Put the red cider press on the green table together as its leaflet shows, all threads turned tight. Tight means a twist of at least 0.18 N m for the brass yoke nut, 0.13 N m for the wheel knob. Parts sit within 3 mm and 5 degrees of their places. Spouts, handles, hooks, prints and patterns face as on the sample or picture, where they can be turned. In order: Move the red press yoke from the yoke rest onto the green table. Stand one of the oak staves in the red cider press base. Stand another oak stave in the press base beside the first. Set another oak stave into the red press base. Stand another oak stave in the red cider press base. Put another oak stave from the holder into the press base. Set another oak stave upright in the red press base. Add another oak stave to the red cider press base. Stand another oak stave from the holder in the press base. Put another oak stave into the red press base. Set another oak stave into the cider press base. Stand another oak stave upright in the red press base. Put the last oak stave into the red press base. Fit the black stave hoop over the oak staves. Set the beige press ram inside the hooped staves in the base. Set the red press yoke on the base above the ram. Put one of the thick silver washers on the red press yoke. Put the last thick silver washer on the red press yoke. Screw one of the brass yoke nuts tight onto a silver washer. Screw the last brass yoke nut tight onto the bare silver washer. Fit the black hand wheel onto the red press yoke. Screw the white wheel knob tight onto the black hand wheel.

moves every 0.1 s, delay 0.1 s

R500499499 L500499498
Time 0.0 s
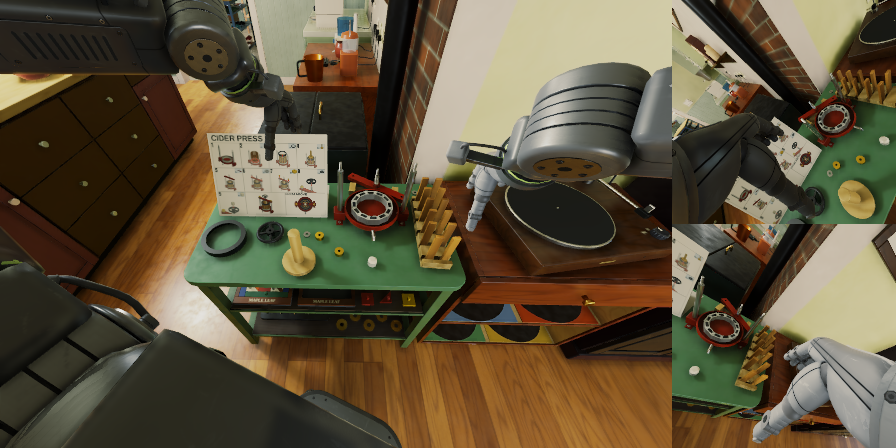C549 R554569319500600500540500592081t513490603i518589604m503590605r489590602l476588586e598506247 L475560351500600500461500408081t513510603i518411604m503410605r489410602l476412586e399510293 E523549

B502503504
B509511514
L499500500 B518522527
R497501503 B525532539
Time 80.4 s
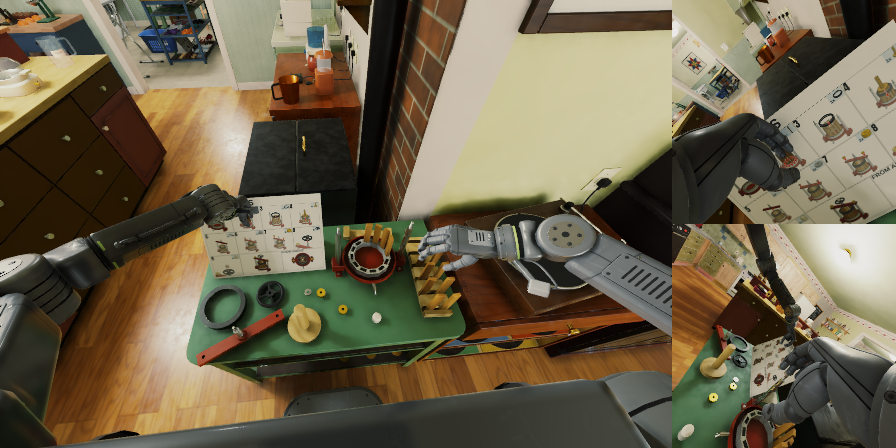C551 R550612312463592511412461526049t512508604i517569605m503570605r489570602l477572592e623573240 L433641365505600502515501401020t512477605i520445606m505444605r492467556l482467550e393579280 E494552

hold
hold
hold
hold
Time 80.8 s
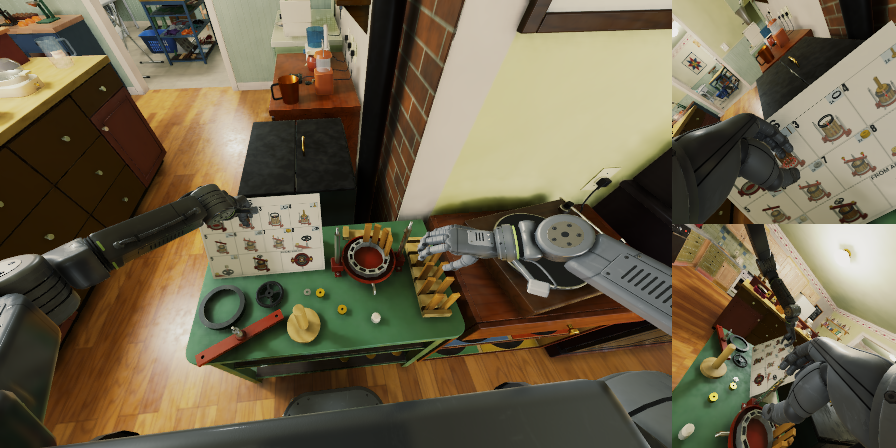C551 R550612312463592511412461526049t512508604i517569605m503570605r489570602l477572592e623573240 L433641365505600502515501401020t512477605i520445606m505444605r492467556l482467550e393579280 E494552

hold
Ri500501500
Rt500497501i501506501m500503501r500496499l500499500
Rt500490501i501512501m501509501r501481492l502487500
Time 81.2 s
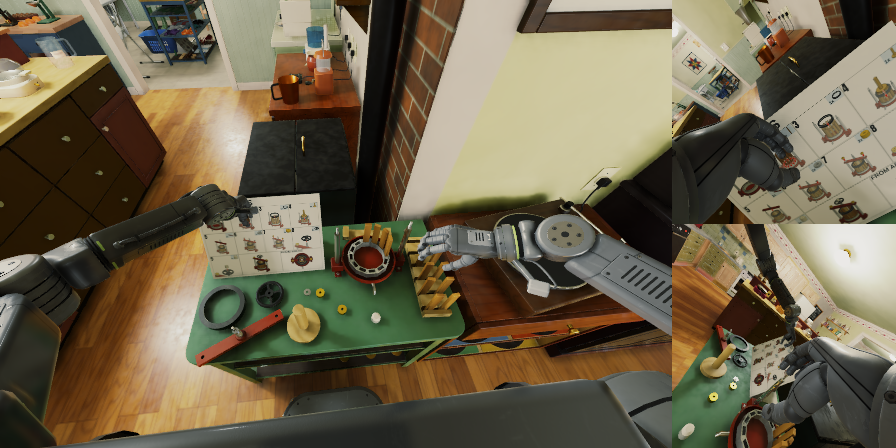C551 R550612312462592511412461526049t512508604i517569605m503570605r489570602l477572592e623573240 L433641365505600502515501401020t512477605i520445606m505444605r492467556l482467550e392579280 E494552

Rt500484499i502516499m501516500r502465473l505469490
Rt500485498i502512498m502516499r502469459l506462469
Ri501508498m501512499r502483466l503475461
Ri501504499l501491472
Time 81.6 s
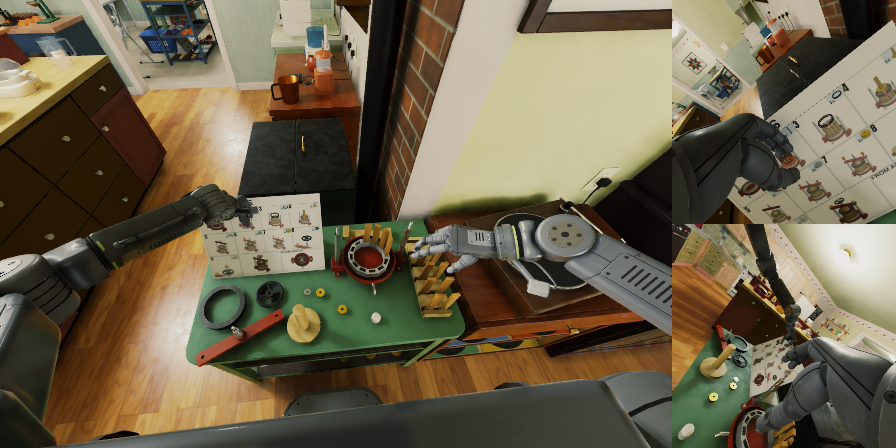C551 R550612312462592511412461526078t512494604i519585605m504584606r491536577l481541581e623573240 L433641365505600502515501401020t512477605i520445606m505444605r492467556l482467550e392579280 E494552

Rl500501487
Rr500501496l500501495
R502502501t500504501i500495501m500494500
R506509507t500510501i500490501m500488500
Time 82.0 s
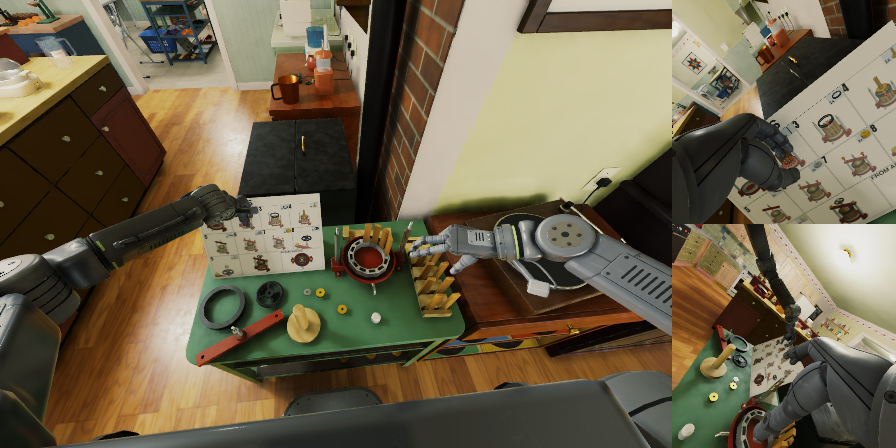C551 R550612312462592511412461526081t512490603i520589604m505590605r492533558l482533552e623573240 L433641365505600502515501401020t512477605i520445606m505444605r492467556l482467550e392579280 E494552

R511515512t500511501i500488501m500487500r500500499
R513519516500501500500t500513500i500488500m500488500
R514521517500502499500t500511500i500489500m500488500
R514521518500503499500t500512500i500489500m500488500
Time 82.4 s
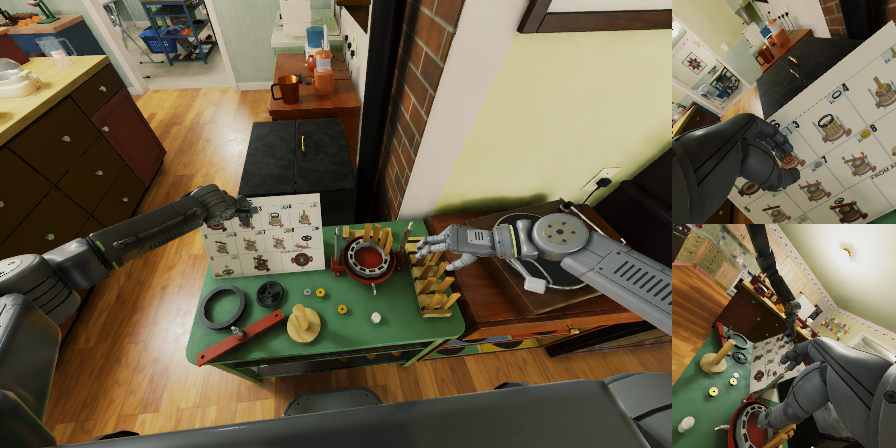C551 R553616316462592511412461526062t512501605i520576606m505576605r492534556l482533550e623573242 L433641365505600502515501401020t512477605i520445606m505444605r492467556l482467550e392579280 E494552

R515521517500504498500t500513500i500489500m500488500
R515521517500504498500t500512500i500488500m500489500e495512510
R514521517500506498500i500494500m500495500e495511509
R514521518500507498500t501503500i500495500m500496500
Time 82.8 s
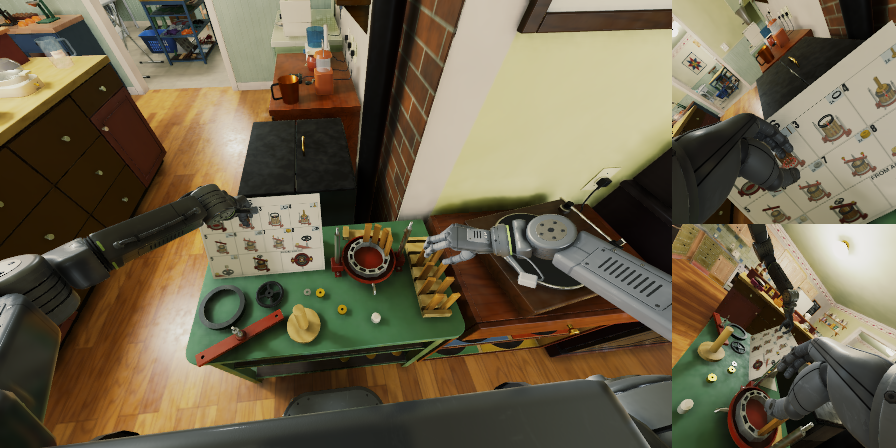C551 R558623322464593512412462529033t512516605i520562606m505562605r492534556l482533550e622577245 L433641365505600502515501401020t512477605i520445606m505444605r492467556l482467550e392579280 E494552

R514521518499509497500m500499500
R514521518499510496500t501509498i499493499m500494499r500500498l500500499
R514521517499512496500t500502500i500498500m500499500r500500499l501500500
R514521517499513496500i500501500
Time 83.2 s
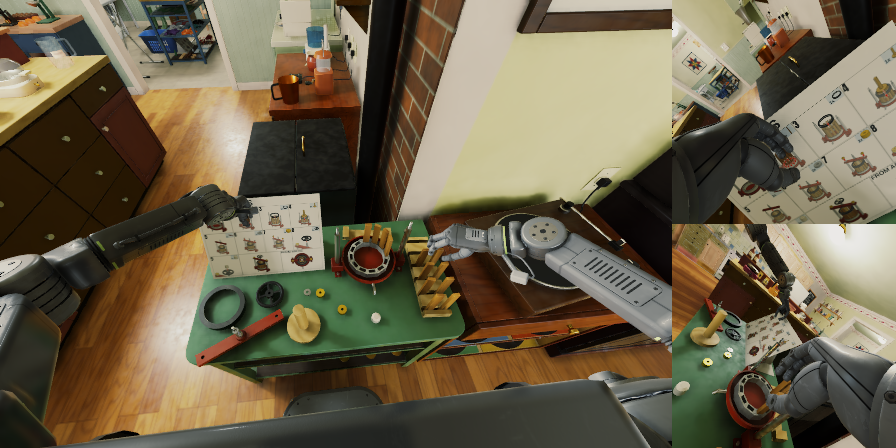C551 R563631328467594514414465538024t513521604i520557605m505557605r492534555l482533550e620581248 L433641365505600502515501401020t512477605i520445606m505444605r492467556l482467550e392579280 E494552

R514521517499515496500r500500501
R514521518498517495500t500498500
R514521518497519494500
R514521518496520494500
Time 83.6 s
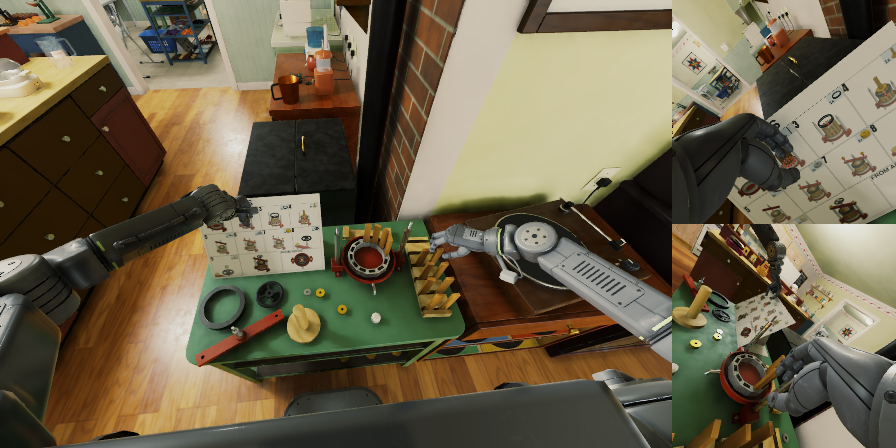C551 R568638335474595517420469552023t513522605i520557605m505557605r492534555l483533550e619583249 L433641365505600502515501401020t512477605i520445606m505444605r492467556l482467550e392579280 E494552

R513520517496522494500
R512519516496523494500
R511517516496523495500
R511516515496523495500
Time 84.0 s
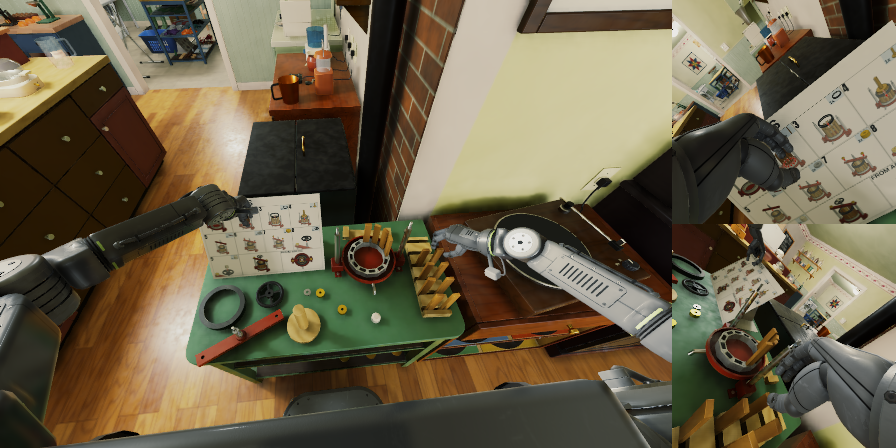C551 R573646341485597516433477571024t513521604i520557605m505557605r492534556l483533550e618583252 L433641365505600502515501401020t512477605i520445606m505444605r492467556l482467550e392579280 E494552

R510515514495523496500
R509514514495523496500
R509514513494523496500
R509513513494524496500
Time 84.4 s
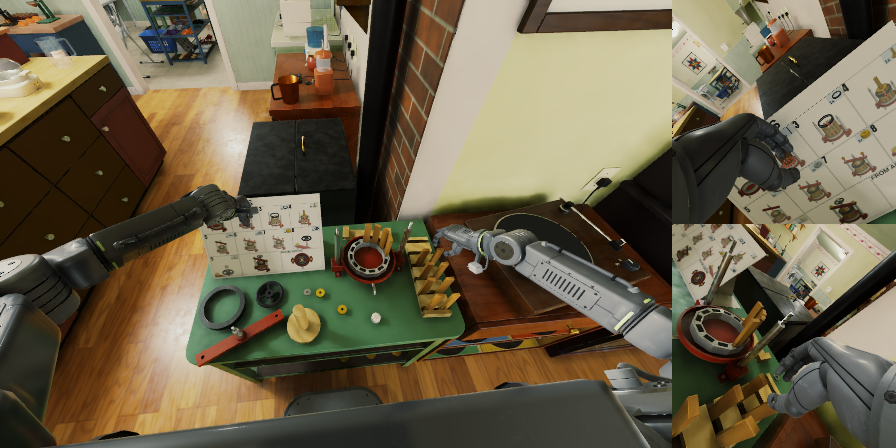C551 R577651346493599513453485587024t513521604i520557605m505557605r492534556l483533550e616586254 L433641365505600502515501401020t512477605i520445606m505444605r492467556l482467550e392579280 E494552

R510512512494524497500
R509512512494524497500
R508511511494522498500
R507510509494520498500
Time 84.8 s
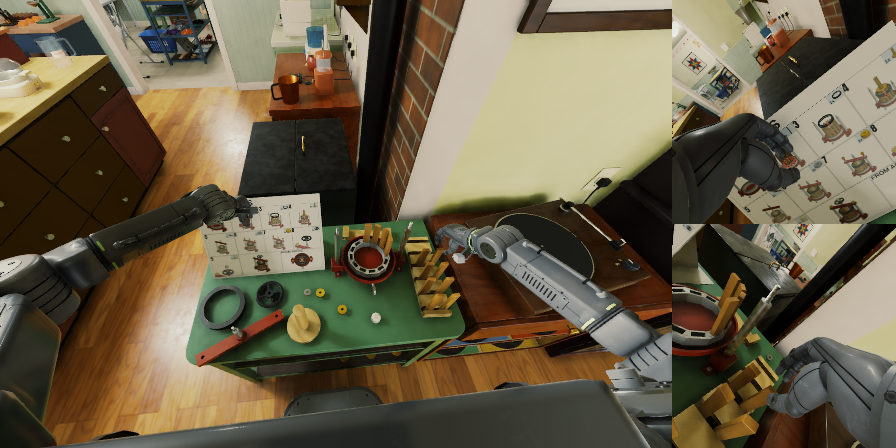C551 R580656350499600507477493597024t513521604i520557605m505557605r492534556l483533550e611595256 L433641365505600502515501401020t512477605i520445606m505444605r492467556l482467550e392579280 E494552

R505507507495516498500
R503504504497510499500
hold
R500500499
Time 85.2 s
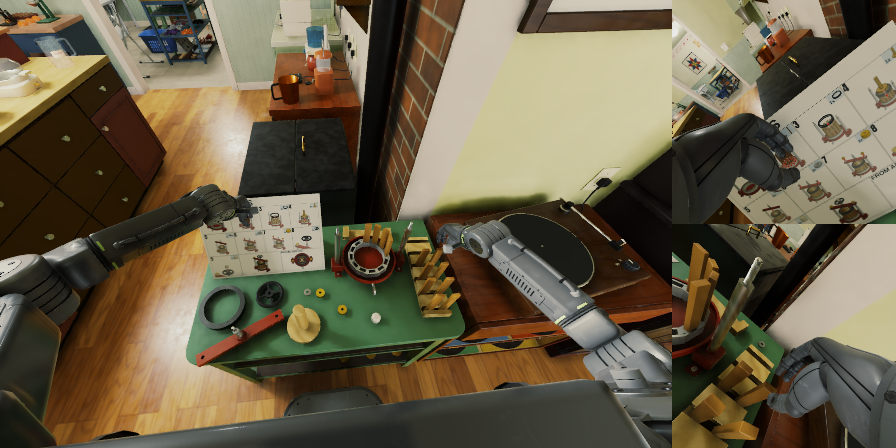C551 R582659353501600501496499600024t513521604i520557605m505557605r492534556l483533550e605601258 L433641365505600502515501401020t512477605i520445606m505444605r492467556l482467550e392579280 E494552

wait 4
R499499499
hold
R499499499
hold
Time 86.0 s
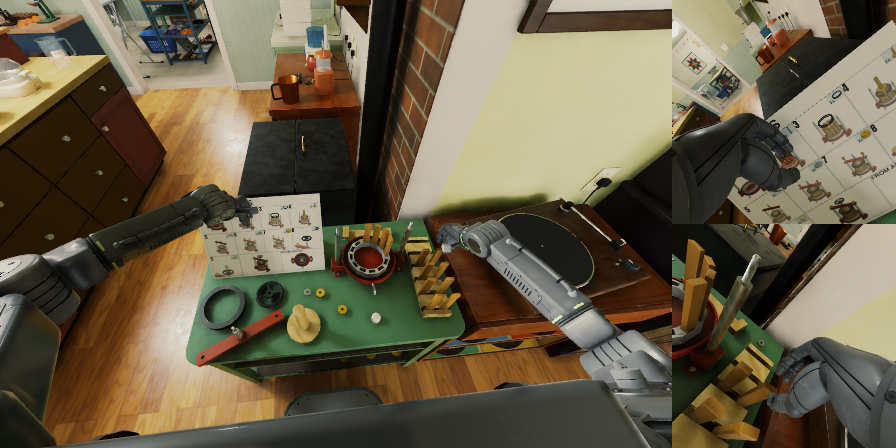C551 R582659353501600501498499600024t513521604i520557605m505557605r492534556l483533550e605601258 L433641365505600502515501401020t512477605i520445606m505444605r492467556l482467550e392579280 E494552

hold
R499509499500499500500
R499518500499498501500t500503500i500497500m500498500
R499525500t500505500i500494500m500495500
R500524500
R500517499t500504500i500494500m500495500
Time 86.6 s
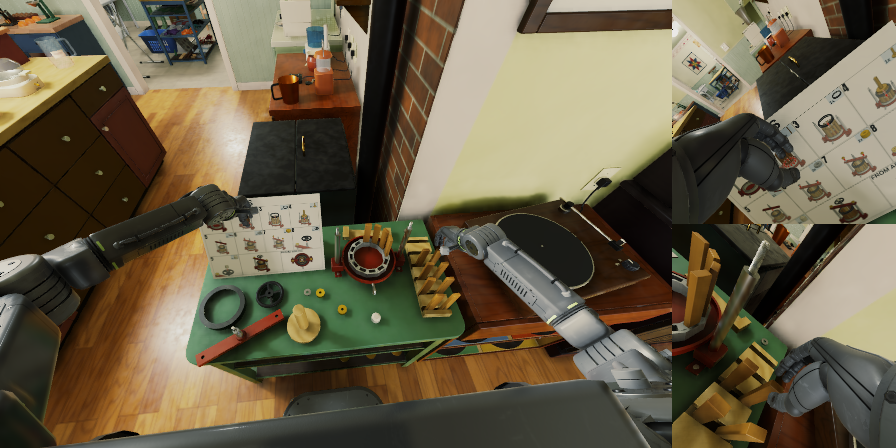C551 R582664353500600500496500600019t513523604i520555606m505555605r492534556l483533550e603603259 L433641365505600502515501401020t512477605i520445606m505444605r492467556l482467550e392579280 E494552

Rt500504500i500494500m500495500
Ri500494500m500495500
Rt500504500i500494500m500495500
Rt500499500i500498499m500495500
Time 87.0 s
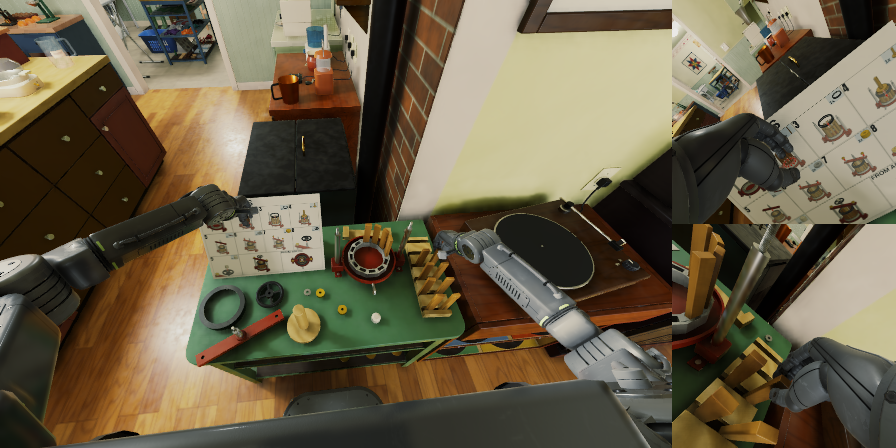C551 R582668353500600500496500600009t513527604i520548606m505549605r492534556l483533550e602604260 L433641365505600502515501401020t512477605i520445606m505444605r492467556l482467550e392579280 E494552

R500500499t500501500i500497499m500499500
R500493499t500507498i499496499m500499499r500500499l500500499
R500479499t501513496i499495498m500498498r500500498l500500498
R500461499501498499500t501514495i498494497m500495497r500500497
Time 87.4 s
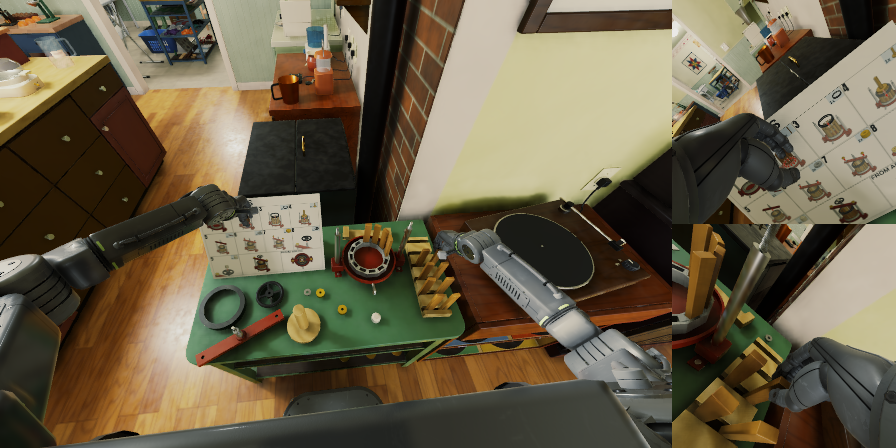C551 R582668353500600500496500600007t513527605i520546606m505547606r492534555l483533550e602604260 L433641365505600502515501401020t512477605i520445606m505444605r492467556l482467550e392579280 E494552

R500446498503495499500t502513496l500500498e523474499
R498436497504492499500i498493497m500494497r500500498l500500498
R496432496505490499500r500500498
R488434492505490498500i499492498r500500498l501500498
